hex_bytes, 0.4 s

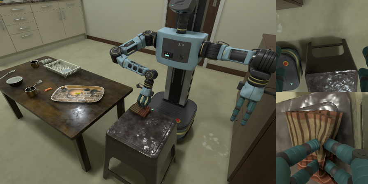R 41 693 831, -23 94 -26, 62 35 70, 0, tips 18 -8 129, 19 8 131, -19 8 131, -19 -9 131. L 428 428 483, 0 100 0, -61 0 -79, 112, tips 19 66 131, 19 -66 131, -19 -66 131, -19 66 131. Camera 705, 1 57 82, 100 -1 0

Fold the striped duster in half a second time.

7FA6137265888107FBFFF800800800800800800800800800800800800800800800800800800000800800800800800800800800800800800800
